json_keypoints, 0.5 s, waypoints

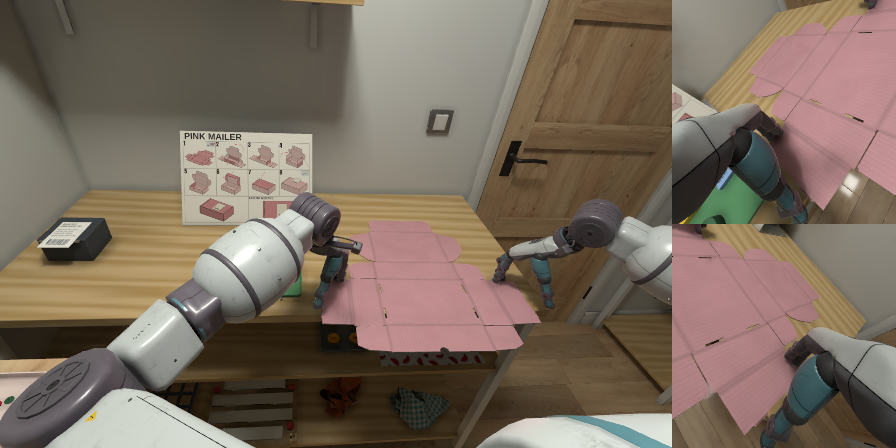R 690 -234 36, -21 -10 -97, 88 41 -23, 119, tips 21 -14 152, 30 129 154, 6 128 155. L 698 278 36, -21 11 -97, -87 42 24, 119, tips 22 14 152, 30 -130 154, 6 -128 154. Base. Camera 89 338 649, 82 -9 -56, -7 -100 6
{"right": {"points": [714.7, -221.8, 153.1, 628.3, -262.3, 52.5, 751.0, -205.6, 20.3], "thumb": [21.5, -13.7, 151.9], "index": [29.9, 129.5, 153.6], "middle": [6.4, 128.3, 154.7]}, "left": {"points": [722.8, 265.2, 152.9, 636.9, 307.9, 52.7, 758.5, 249.0, 20.0], "thumb": [21.5, 13.8, 151.9], "index": [29.9, -129.6, 153.6], "middle": [6.2, -128.4, 154.4]}, "base": [0.0, 0.0, 0.000]}

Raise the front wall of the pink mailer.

{"right": {"points": [680.8, -210.4, 196.1, 620.4, -247.8, 84.4, 710.9, -183.4, 70.0], "thumb": [21.7, 2.8, 153.5], "index": [29.8, 112.3, 154.7], "middle": [5.9, 112.8, 154.7]}, "left": {"points": [743.9, 218.9, 190.2, 669.5, 275.7, 87.8, 775.1, 190.4, 58.1], "thumb": [21.5, 13.6, 151.9], "middle": [5.8, -129.8, 154.7]}, "base": [-0.1, -0.1, 0.000]}
